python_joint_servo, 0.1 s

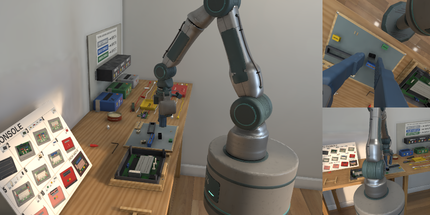R joints 48 18 130 0 32 -42, 297 -296 80, 0 0 -100, 12 99 0, 31. Torso joints 130. Base. Camera 606 1015 660, -21 -91 -35, -98 21 4
arm.servo_j([0.839, 0.307, 2.264, 0.007, 0.566, -0.727])
arm.gripper.move(0.031)
torso.move(0.130)
base.move(0.000, 0.000, 0.000)

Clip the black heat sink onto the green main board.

arm.servo_j([0.841, 0.319, 2.261, -0.006, 0.563, -0.697])
